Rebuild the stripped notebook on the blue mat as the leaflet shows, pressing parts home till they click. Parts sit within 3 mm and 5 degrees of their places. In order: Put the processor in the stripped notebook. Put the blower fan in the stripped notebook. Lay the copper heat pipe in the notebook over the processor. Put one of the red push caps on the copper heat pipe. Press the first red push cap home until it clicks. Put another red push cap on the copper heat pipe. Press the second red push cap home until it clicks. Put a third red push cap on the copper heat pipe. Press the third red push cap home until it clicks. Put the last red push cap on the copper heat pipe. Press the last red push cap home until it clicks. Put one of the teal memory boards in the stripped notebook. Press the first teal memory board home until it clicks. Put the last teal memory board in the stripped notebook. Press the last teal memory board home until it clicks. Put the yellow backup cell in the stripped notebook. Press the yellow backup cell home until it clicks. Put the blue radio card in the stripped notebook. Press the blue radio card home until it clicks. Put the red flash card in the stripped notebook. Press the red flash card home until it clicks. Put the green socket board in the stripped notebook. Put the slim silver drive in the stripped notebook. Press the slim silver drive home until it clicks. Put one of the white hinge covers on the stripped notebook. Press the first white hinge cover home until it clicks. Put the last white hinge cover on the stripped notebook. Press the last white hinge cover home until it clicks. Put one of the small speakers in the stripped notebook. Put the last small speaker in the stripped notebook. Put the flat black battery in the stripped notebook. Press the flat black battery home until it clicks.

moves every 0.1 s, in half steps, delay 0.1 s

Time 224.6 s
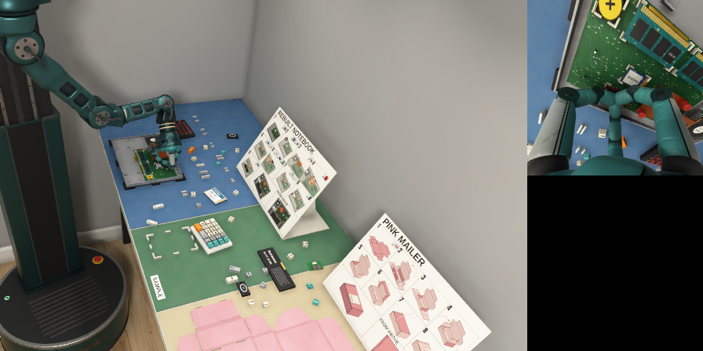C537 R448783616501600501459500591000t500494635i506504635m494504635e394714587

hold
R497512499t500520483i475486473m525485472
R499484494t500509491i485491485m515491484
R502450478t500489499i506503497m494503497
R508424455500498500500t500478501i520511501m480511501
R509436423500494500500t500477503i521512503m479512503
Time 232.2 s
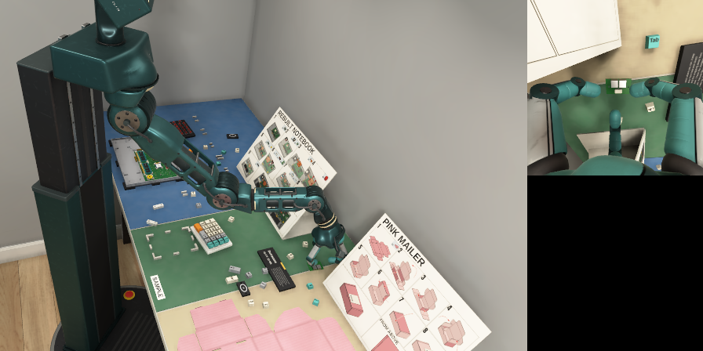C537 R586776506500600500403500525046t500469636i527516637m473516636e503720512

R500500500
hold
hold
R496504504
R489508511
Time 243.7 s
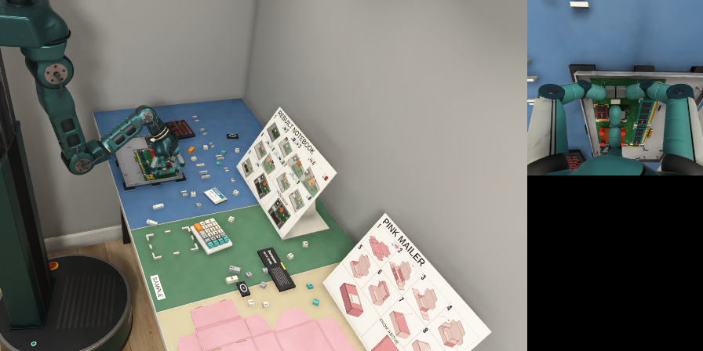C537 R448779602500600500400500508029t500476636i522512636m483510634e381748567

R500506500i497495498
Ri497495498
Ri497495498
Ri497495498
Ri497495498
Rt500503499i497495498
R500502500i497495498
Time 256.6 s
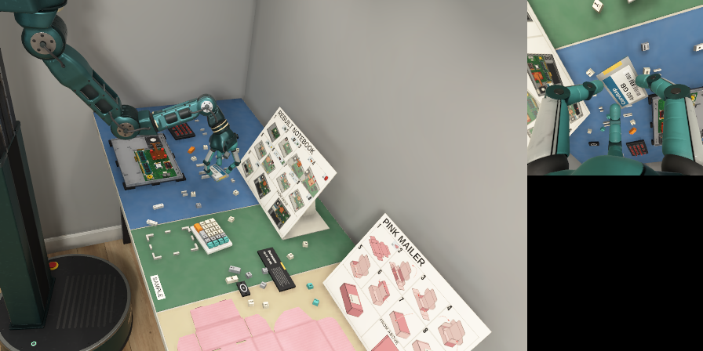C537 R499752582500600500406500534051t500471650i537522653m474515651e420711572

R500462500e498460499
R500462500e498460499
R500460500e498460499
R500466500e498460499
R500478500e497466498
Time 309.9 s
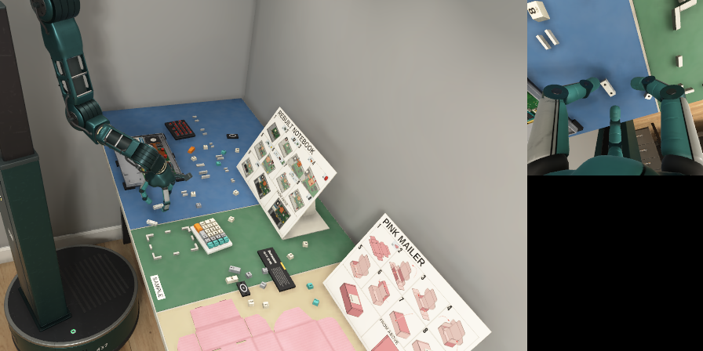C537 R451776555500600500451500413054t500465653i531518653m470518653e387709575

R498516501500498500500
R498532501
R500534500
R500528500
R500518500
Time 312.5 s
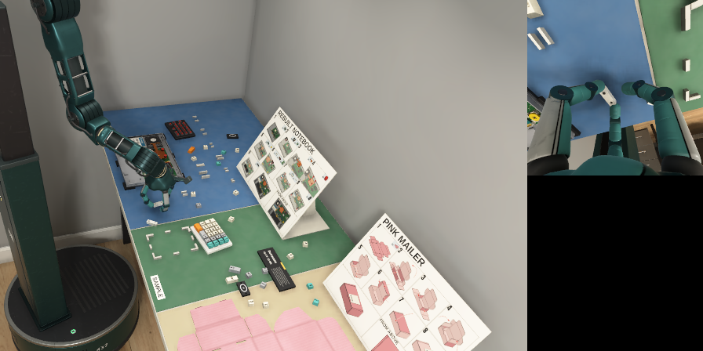C537 R450778555500600500453500412034t500473652i518510650m475514652e387709575

R490476584500466500500
R488490603500458500500
R488500610502456499500
R488500612502456499500
R486500611503458501500
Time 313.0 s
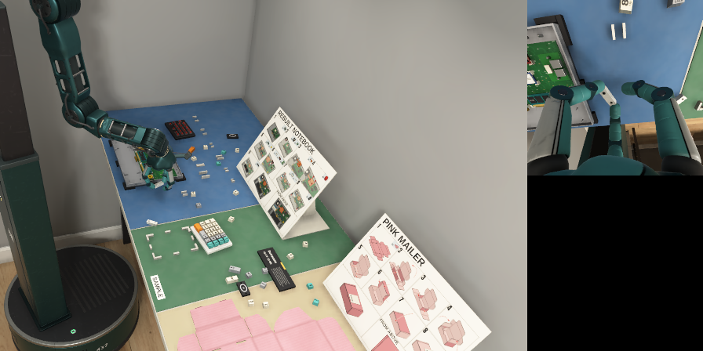C537 R448773578500600500482500402034t500473652i518510650m475514652e382710581

R488500610503456501500
R488500610503456501500
R488500612500456500500
R487500613502458499500
R489500614503458501500
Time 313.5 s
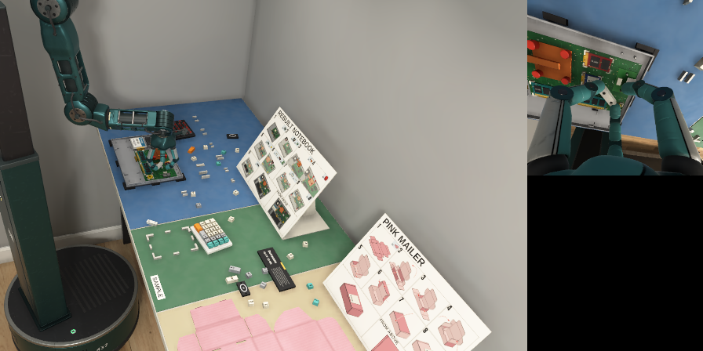C537 R444773607500600499522499402034t500473652i518510650m475514652e383710585

R488500612503456501500
R488498612503456501500
R488498612503456501500
R488498612502458499500
R489500609502458499500m508496497
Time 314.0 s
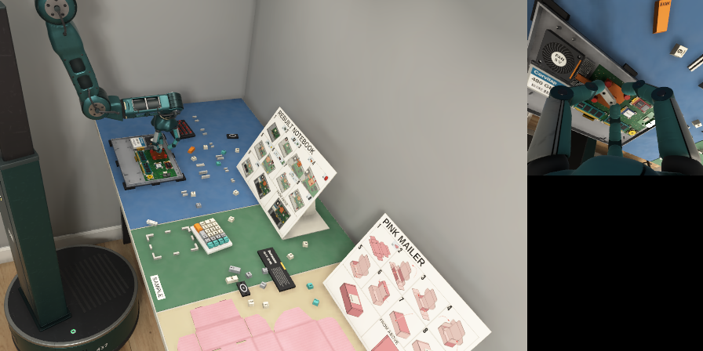C537 R441773636500600500558500419034t500473652i518510650m475514652e392708594

R490500602503460501500
R491502579501470502500
R495504555501480502500
R498510526502488499500
R500512509502496499500
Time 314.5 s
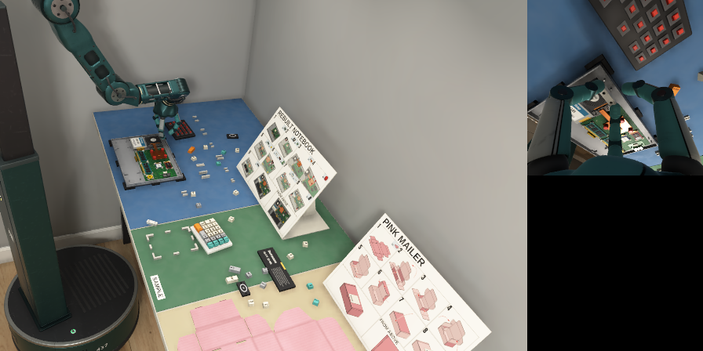C537 R438774660499600500580500440034t500473652i518510650m475514652e402702609

R499514498
R500510500
hold
R500502500
R500502500
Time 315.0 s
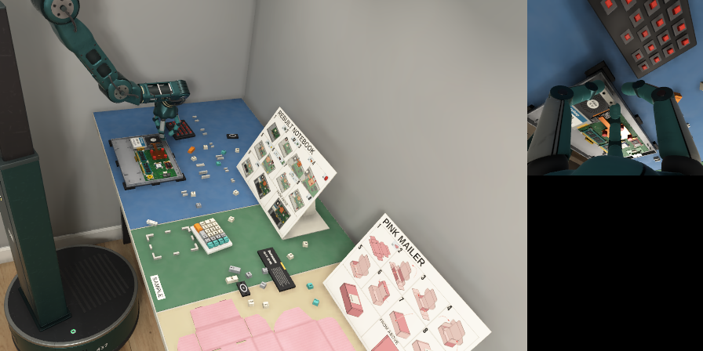C537 R438777661500600500581500442034t500473652i518510650m475514652e404701610

hold
hold
R500502500
R501504502
hold
R500502500
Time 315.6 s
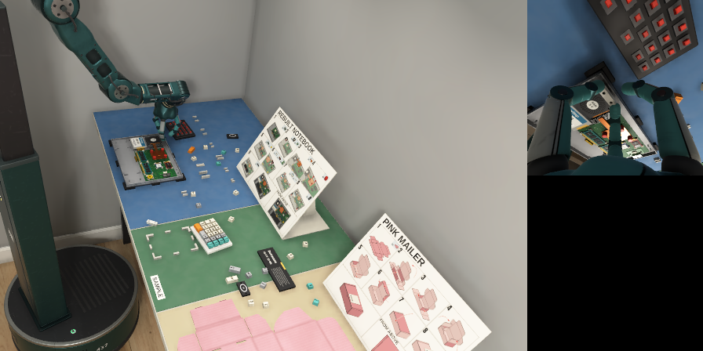C537 R438777661500600500581500442034t500473652i518510650m475514652e404701610

R499504498
R498504496
R499506498
R500506500
R501506502
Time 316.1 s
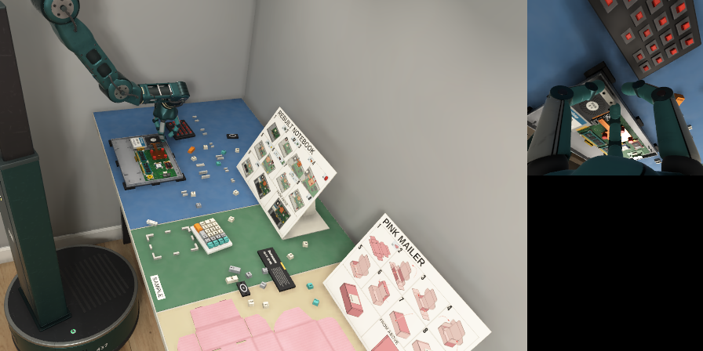C537 R438778661500600500581500442034t500473652i518510650m475514652e404701610

R500504500
R500502500
hold
hold
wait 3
Rt500503500m504498499
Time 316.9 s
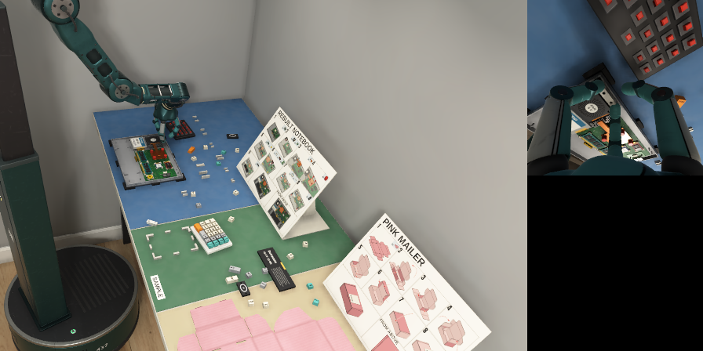C537 R438779661500600500581500442034t500473652i518510650m475514652e404700611

Rt500501500m501500500
Rt500499500i501501500m499501500
Rt500499499i502501500m498501500
Rt500498499i503502500
Rt500497500i503502500m498501500
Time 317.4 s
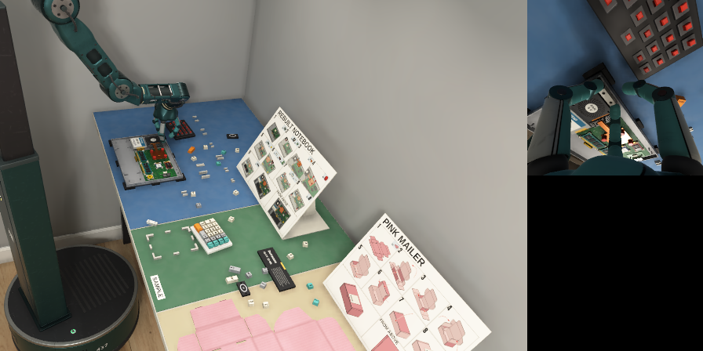C537 R438779661500600500581500442038t500471652i519511650m473515652e404700611

Rt500496500i503502500m497502500
Ri506503501m498501500
hold
Rm501500500
Rt500498501
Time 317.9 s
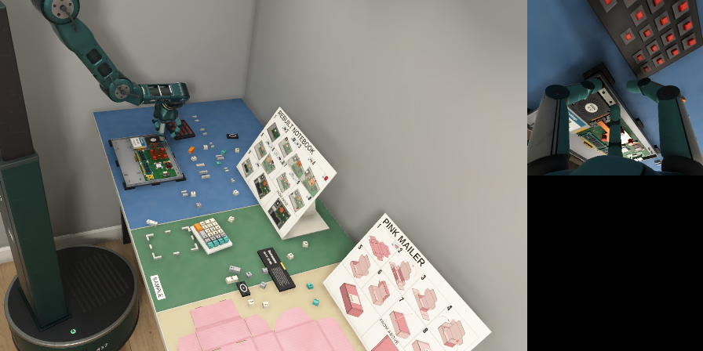C537 R438779661500600500581500442046t500468652i525514651m471517652e404700611

hold
Rt500497501
R500496500
R500488500
R500480500
R500480500t500500499i501501501
Rt500501500i502501501
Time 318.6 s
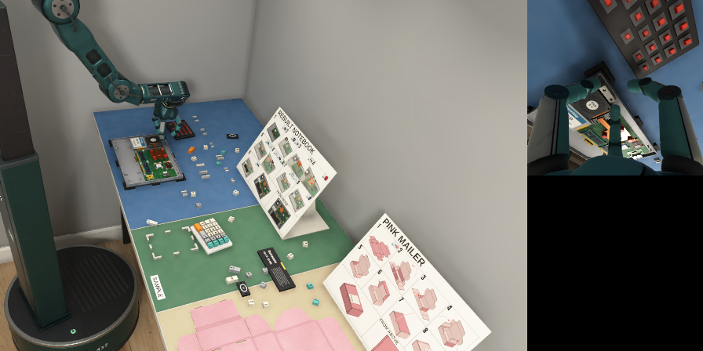C537 R438777661500600500581500442048t500466653i526515651m472516652e403701610

R500498500i502501501m499500500
Ri502501500
Ri502501500
Rt500506500i495497500m505497500
R497500499t500511500i490494500m510494500
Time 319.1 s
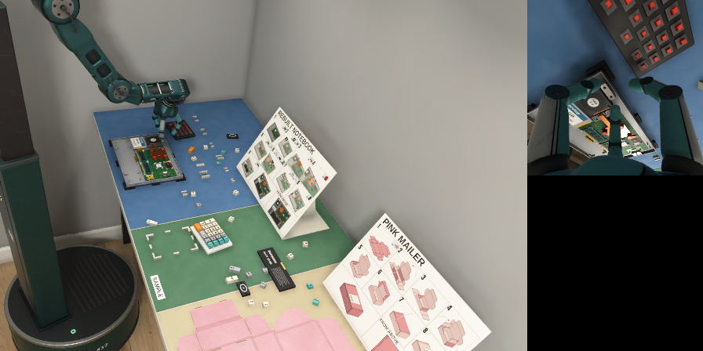C537 R438775661500600500581500442049t500467653i528516652m471517652e403701610

R494500497t500513500m510494500
R494500497t500508500i493496500m507496500
R494500497t500510496i488493495m512493495
Rt500502500i499499500m502499500
R496502497t500503499i497498499m504498499
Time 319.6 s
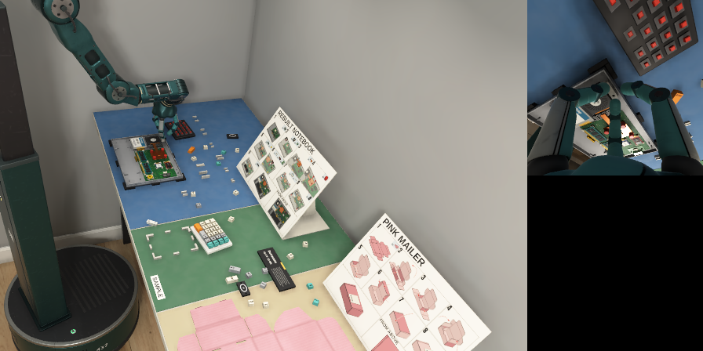C537 R437776660500600500581500442016t500483651i514508650m486508650e402702609

R496502497t500515493i483490490m518490489
R496504497t500500501i501501502m499500502
R497504499t500504499i495497498m505497498
R499506498t500492504i508504505m492505505
R500506500
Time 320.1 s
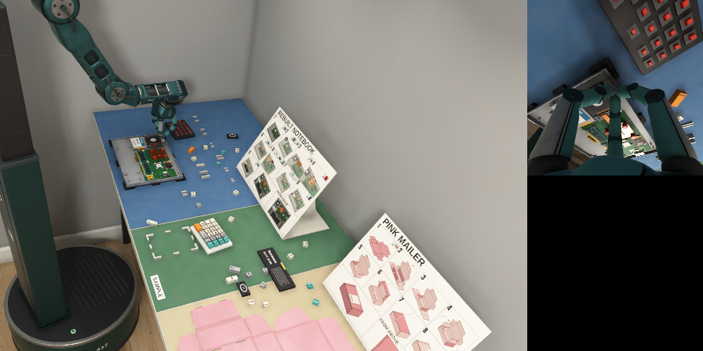C537 R436776660500600500581500442005t500488650i509505649m491505649e401702608

R500510500
R500516500
R500524500
R500532500
R500536500t500497502m497501502
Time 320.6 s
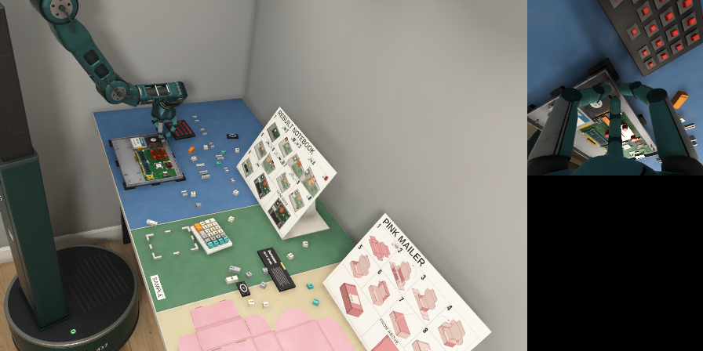C537 R436778660500600501581501442015t500485651i515508653m486508651e402702609

R500542500
R500544500t500497502i498499499m498501502
R506506508498500501500t500503499i491495495m506497498
Rt500509496i485491491m512493494
Rt500512494i484491490m515491491
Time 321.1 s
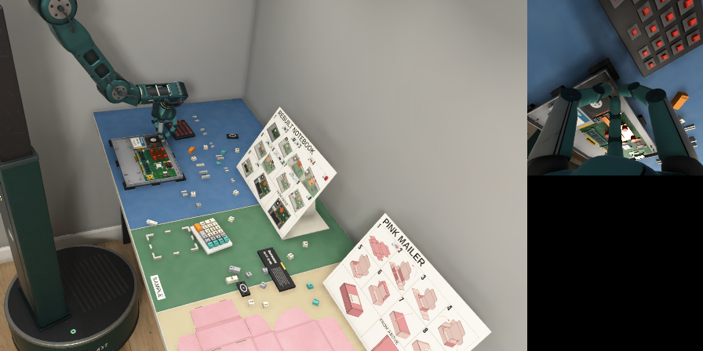C537 R437777660499600501582501442009t500486650i510506650m488507650e403701610

Rt500508496i490494494m510494494
Rt500504499i493496496m508496496
R500496496t500488505i513507505m489507505
R500474500500498500500t500482505i518510505m484509505
R502450499500494500500t500478503i521512504m480511504
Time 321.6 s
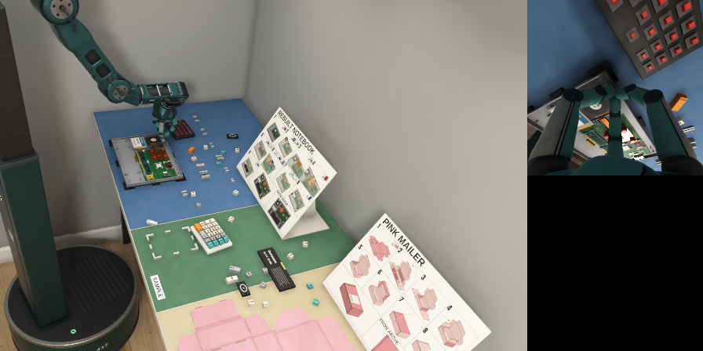C537 R437777660499600501582501442009t500486650i510506649m489506650e403701610

R501430488500482500500t500483501i517510502m484509502
R506422477503472496500
R533440472510466484500m495503500
R560468469517462471500
R578492459515454460500
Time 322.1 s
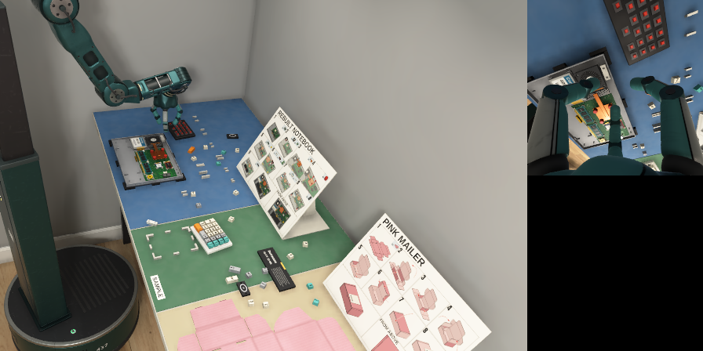C537 R442761656507600506592496461053t500465653i530517653m470517653e401703607

R587504450510448454500
R583506439501442450500
R572502431491436453500
R559500422480432457500
R546500415472432463500
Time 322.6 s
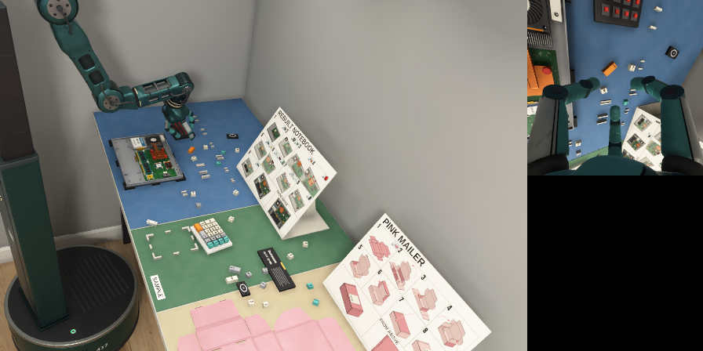C537 R463761641538590522591460510054t500465653i531518653m470517652e400705600

R531500407466432473500
R518500400461432482500
R503498397458436493500
R489498397457440500500
R475498400459448508500
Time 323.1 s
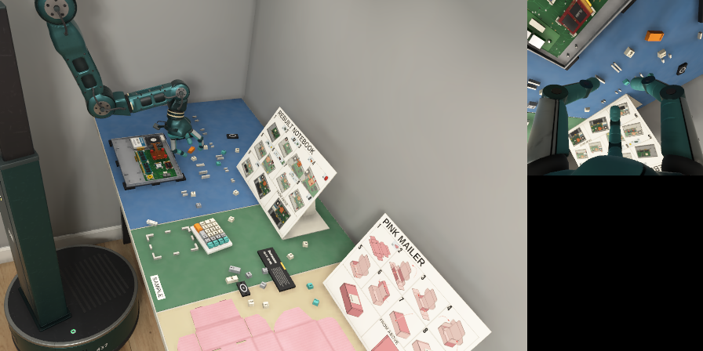C537 R468761616540590519557460571054t500465653i531518653m470517652e395707594

R464498401463454515500
R456498403468460521500
R450498409474466523500
R442498415480470526500
R435498419486472530500
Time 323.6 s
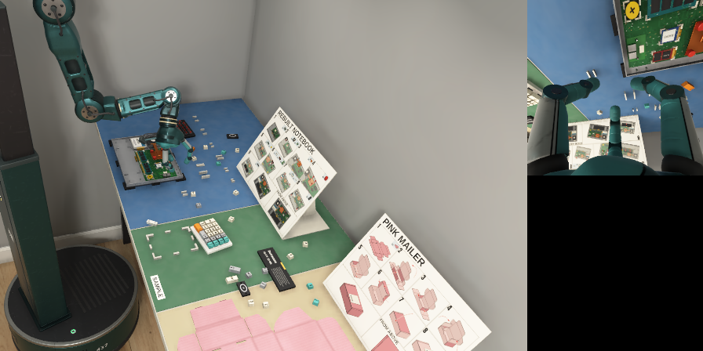C537 R457760590520598504529490595054t500465653i531518653m470517652e388709589

R439498421490470528500
R450500418494462523500
R474504407496448513500
R497510400497434504500
R510520398499428498500
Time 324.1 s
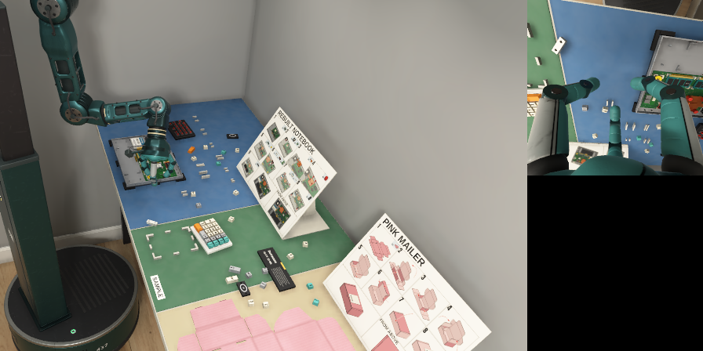C537 R445761567500600501493499600054t500465653i531518653m470517652e379711585

R510532402499428498500
R509542414499434498500
R509544426498442496500
R508536442497454495500
R506528461498468496500
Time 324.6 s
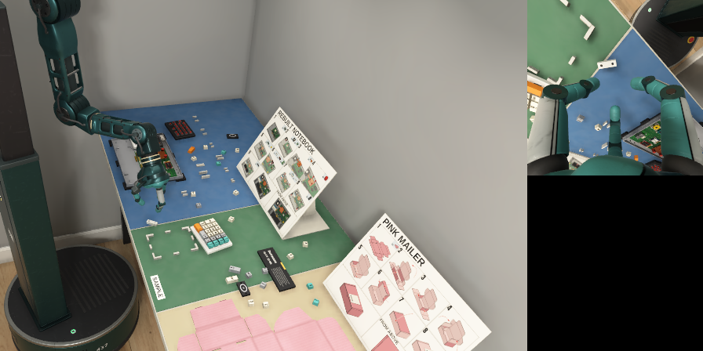C537 R447770544500600501439499579054t500465653i531518653m470517652e375711583

R503522480499482498500
R502518495
R501514502
R501510502
hold
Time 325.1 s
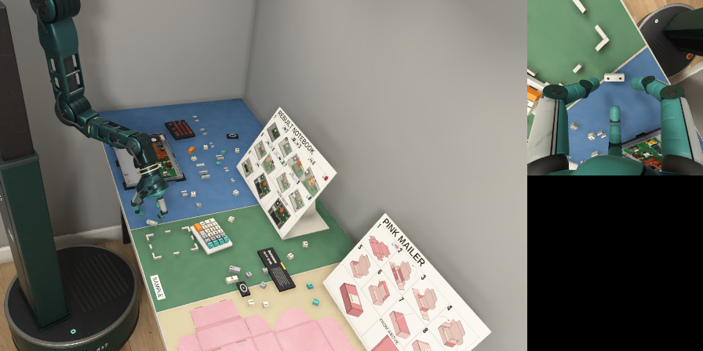C537 R447775540501600501430500571054t500465653i531518653m470517652e376711582

R500502500
R500502500
hold
hold
R501502502
R504516503
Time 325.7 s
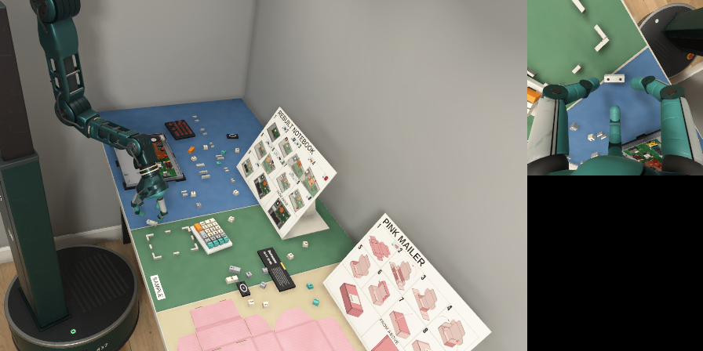C537 R447775540501600501430500571054t500465653i531518653m470517652e376711582

R504530503498498501500
R504534503
R501530502
R500518500
R500508500
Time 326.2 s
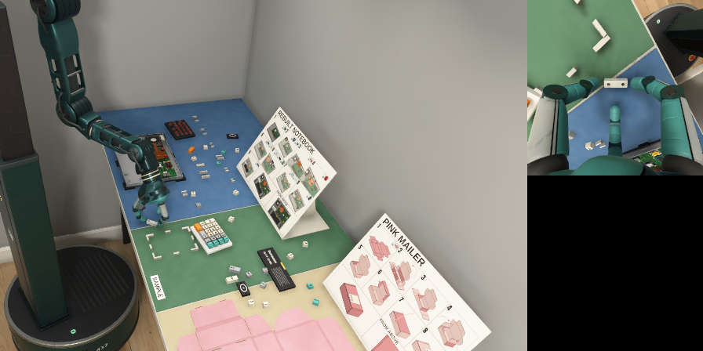C537 R448782541500600500429500571054t500465653i531518653m470517652e378711582

hold
hold
Rt500503500i498499500m502499500
Rt500505500i496498500m504498500
Rt500505500
Rt500505500i496498500m504498500
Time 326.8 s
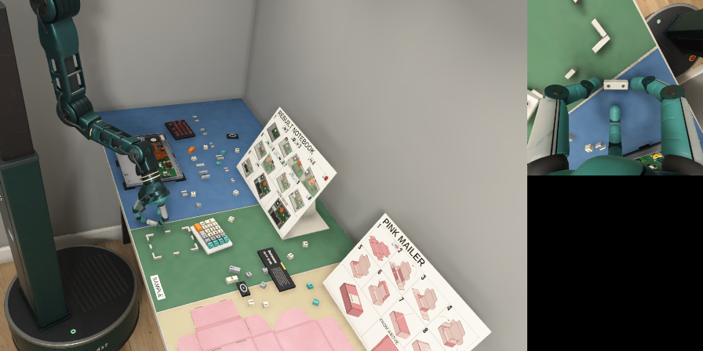C537 R448782541500600500429500571051t500467653i530517652m471517652e378711582

Rt500505500i496498500m504498500
Ri496498500m504498500
Rt500502500
Rt500503499i497498499m502499499
Rt500506498i493496498m505497498
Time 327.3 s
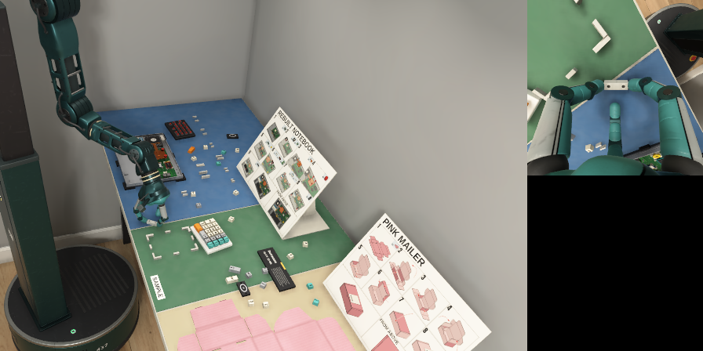C537 R448782540500600500429501571040t500473653i526515652m476514652e378711582

hold
R498504501t500506498i493496498m504497499
hold
hold
R498496501
R498488501
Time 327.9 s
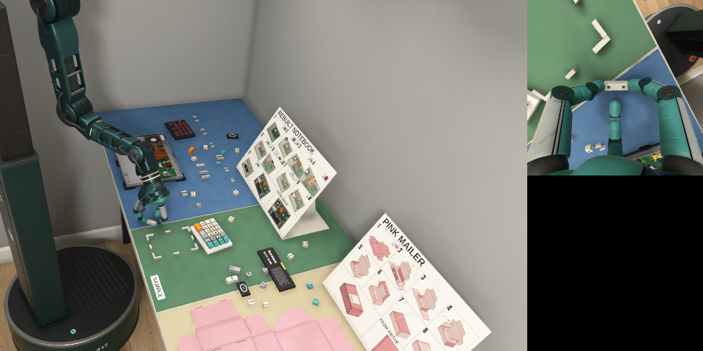C537 R448782540500600500429500571035t500474652i526515652m482510650e378711582

R500480500
R499476503500504500500
R496470509500514500500
R490470516500526500500
R485476528500540500500
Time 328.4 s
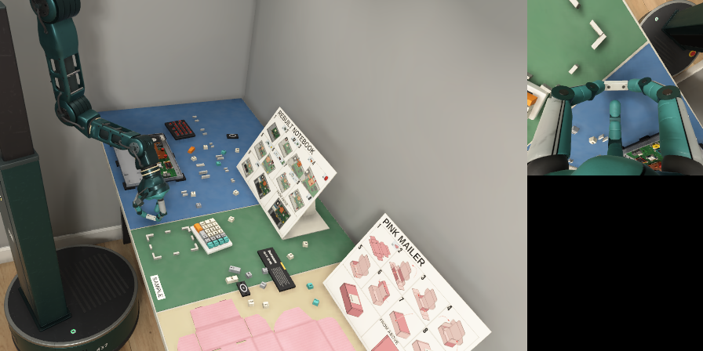C537 R448776542500600500434500575035t500474652i526515652m482510650e376711583

R481484537501550502500
R479490542500556500500
R478494545502558499500
R476498549502560499500
R476500549503560501500
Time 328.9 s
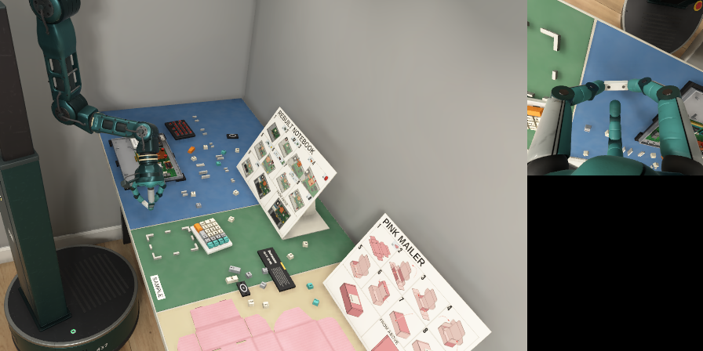C537 R442773552501600500476500597035t500474652i526515652m482510650e373711584

R476502549501560502500
R477502546501556502500
R480500540503548501500
R485500532502538499500
R492500520500522500500
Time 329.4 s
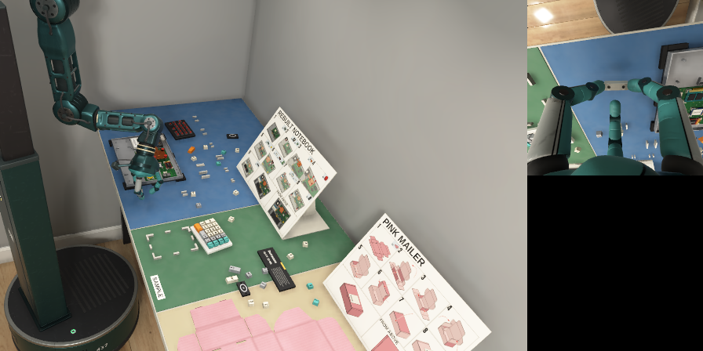C537 R436773564501600500525500597035t500474652i526515652m482510650e374711584

hold
R500500500
hold
B501500501
B509500507
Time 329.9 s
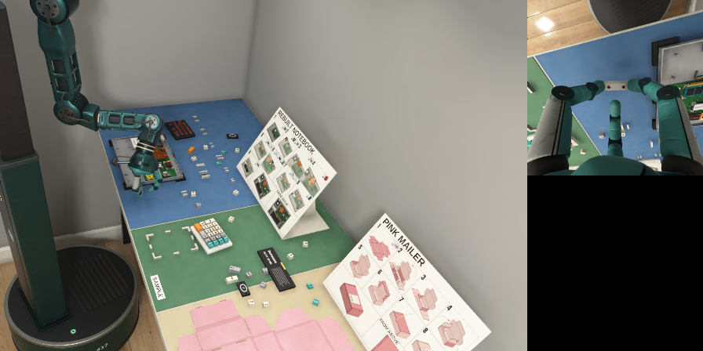C537 R435773565501600500531500595035t500474652i526515652m482510650e374711584

B523500520
B539501534
B550502545
B556503549
R503502507 B555503547
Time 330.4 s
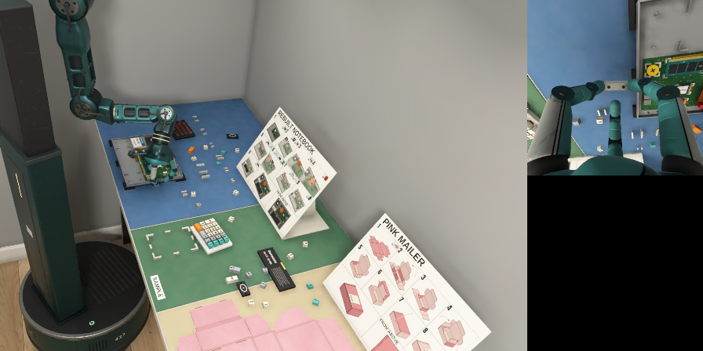C537 R448773585501600500521499598035t500474652i526515652m482510650e384711595

B547502539
B534501528
R493496492502500499500 B518501515
hold
Ri492497498
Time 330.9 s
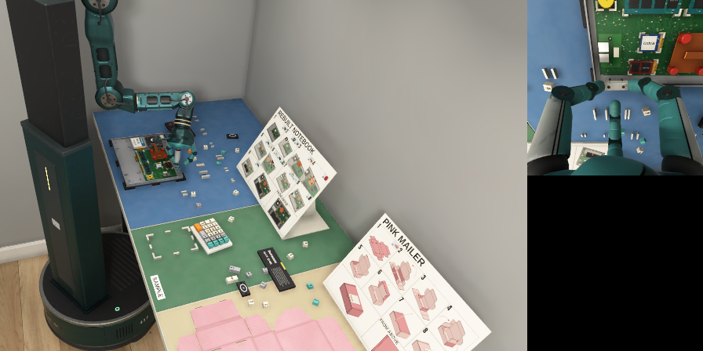C537 R460773609500600500510500599035t500474652i526515652m482510650e397711613

hold
hold
hold
hold
hold
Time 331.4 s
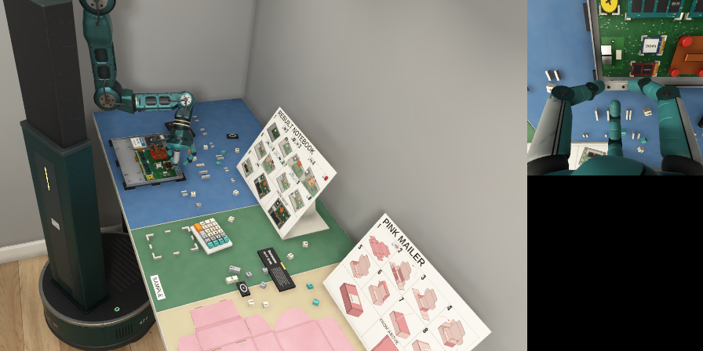C537 R460773608501600500510499599035t500474652i526515652m482510650e396711613

hold
R499500498
R503504503
R507508509i492497498
R504510507i492497498
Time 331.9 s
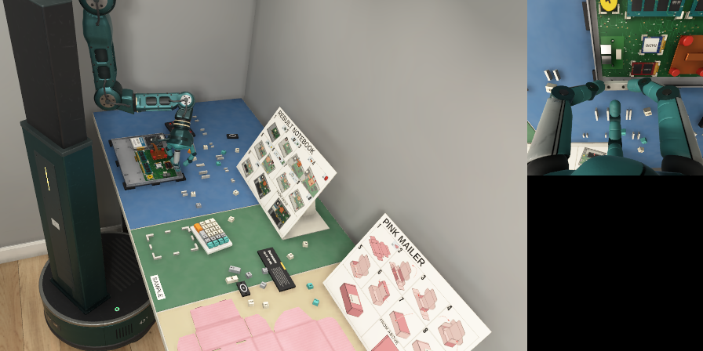C537 R460774608501600501511499599035t500474652i526515652m482510650e397711613

R501508504i492497498
R498508501i492497497
R499508498i492497497
R499506498i492497497
R500504500i492497498
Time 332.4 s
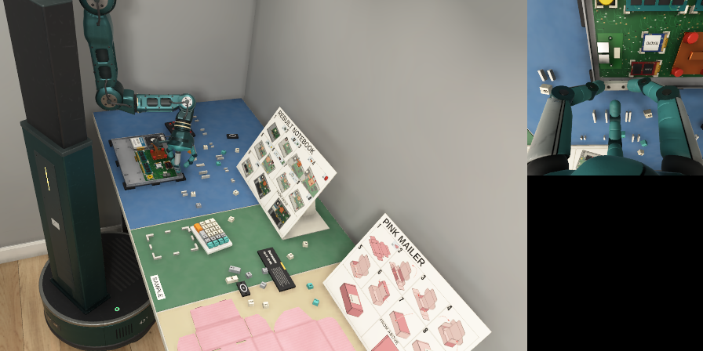C537 R461776609501600501510499599034t500474652i525515652m482510650e398711613

Ri492497498
Ri492497498
Ri492497497
Ri492497497
R500500500499500502500i492497497
R501502502i492497498
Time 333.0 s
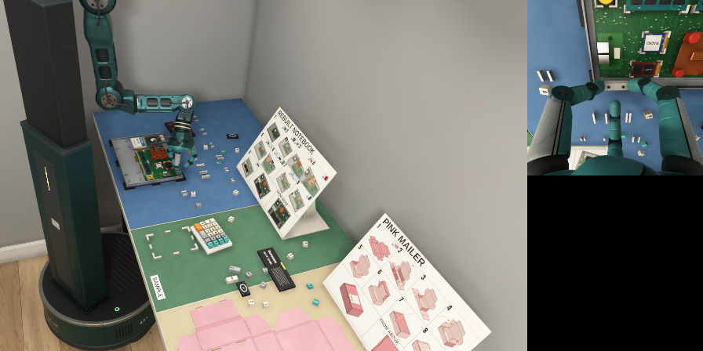C537 R460776609501600500511499599034t500474652i525515652m482510650e398711613

R503504503i492497498
R502504501500502500500i492497498
Ri492497497
R500502500i492497497
R500504500i492497497
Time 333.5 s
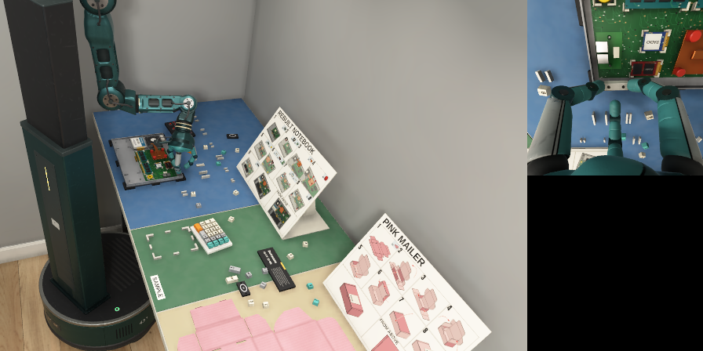C537 R461777609500600500511500599034t500474652i526515652m482510650e399711614

R502504501i492497498
R502504501i492497498
R502504501i492497498
R500506500t500505499i492497497
R500506500i492497497
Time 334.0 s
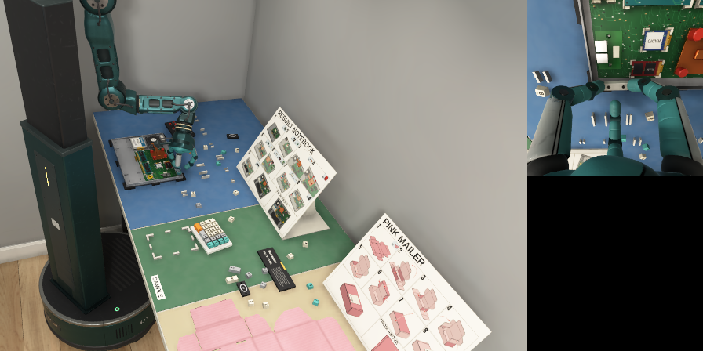C537 R461778609500600500511500599035t500474652i526515652m482510650e399711614

Ri492497497
R500502500i492497497
Ri492497498
Ri493497498
Ri493497498
Rt500504499i494498498
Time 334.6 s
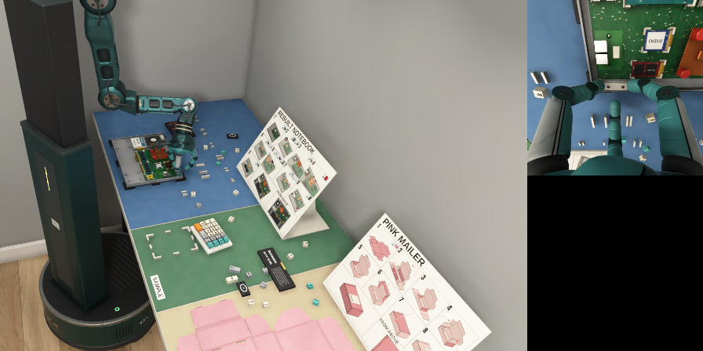C537 R461779609500600500511500599035t500473653i525515652m482510650e399711614

Rt500501500i498499500
Rt500499500i501500500
Rt500499500i501501500m499501500
Rt500498499i501501499m498501500
Rt500498499i502501499m497502500
